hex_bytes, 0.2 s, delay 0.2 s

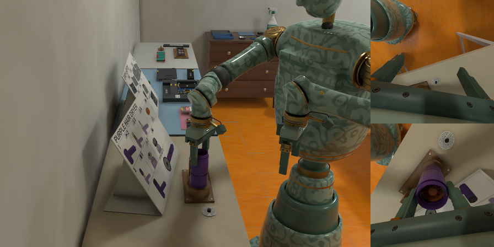R 60 633 1112, 0 100 0, -55 0 -83, 58. L 311 557 969, 0 100 0, -50 0 -86, 110. Base. Camera 780, 1 42 91, 100 -2 0

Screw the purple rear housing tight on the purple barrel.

8027FA7FD8067FF76253F800800800800800800000800800800
